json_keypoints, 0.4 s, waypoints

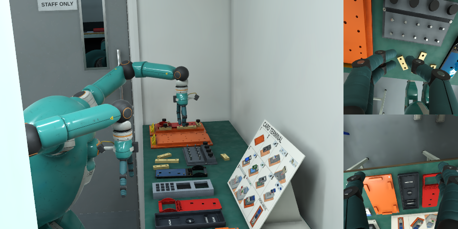R 326 -367 171, 0 1 -100, 0 100 1, 126, tips 0 -75 146, 12 74 147, -12 74 147. L 530 342 163, 0 0 -100, 17 -99 0, 15, tips 0 16 145, 12 -16 147, -12 -16 147. Base. Camera 486 -1640 720, 0 97 -25, 100 0 -4
{"right": {"points": [326.2, -368.6, 290.9, 325.9, -440.1, 169.9, 326.1, -294.1, 171.8], "thumb": [0.0, -74.9, 145.6], "index": [11.5, 73.6, 146.7], "middle": [-11.5, 73.6, 146.7]}, "left": {"points": [529.0, 342.6, 283.1, 532.5, 325.0, 163.2, 526.5, 359.4, 163.1], "thumb": [0.0, 16.5, 145.2], "index": [11.5, -15.5, 146.7], "middle": [-11.5, -15.5, 146.7]}, "base": [0.0, 0.0, 0.000]}

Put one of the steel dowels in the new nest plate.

{"right": {"points": [325.7, -367.9, 291.7, 325.6, -440.8, 171.7, 325.9, -294.7, 171.8]}, "left": {"points": [528.8, 342.0, 283.8, 532.5, 324.0, 163.9, 526.4, 358.6, 163.7], "thumb": [0.0, 16.7, 145.3], "index": [11.5, -15.8, 146.1], "middle": [-11.5, -15.8, 146.1]}, "base": [25.4, 48.3, -0.059]}
